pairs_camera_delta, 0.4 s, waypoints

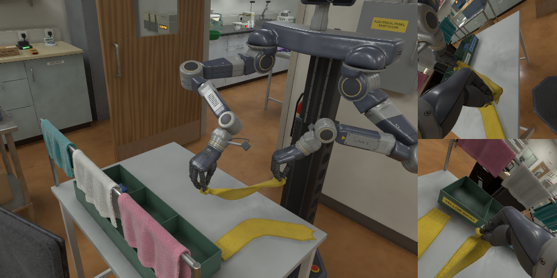R -20 163 1055, -11 91 39, -71 20 -67, 0, tips 13 38 125, 24 47 125, 3 50 127, -13 47 122, -28 49 109. L 262 131 1138, -5 88 46, 97 15 -18, 0, tips 13 -37 126, 17 -50 125, 4 -49 127, -13 -47 122, -28 -49 109. Base. Camera 794, 4 -89 -46

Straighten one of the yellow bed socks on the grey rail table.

R: position x=+36 y=+18 z=-27 rotation rx=-1.0 ry=-0.2 rz=+0.6 thumb thumb_x=+4 thumb_y=+26 thumb_z=-10 index index_x=-4 index_y=-12 index_z=-5 middle middle_x=+1 middle_y=-8 middle_z=-4 ring ring_x=+0 ring_y=+0 ring_z=+0 little little_x=+0 little_y=+0 little_z=+0 | L: position x=+36 y=+18 z=-25 rotation rx=+0.0 ry=+0.3 rz=-0.5 thumb thumb_x=+4 thumb_y=-28 thumb_z=-11 index index_x=+2 index_y=+14 index_z=-5 middle middle_x=+1 middle_y=+9 middle_z=-4 ring ring_x=+0 ring_y=-1 ring_z=+0 little little_x=+0 little_y=+0 little_z=+0 | base forward=+0 left=+0 turn_left=+0.0
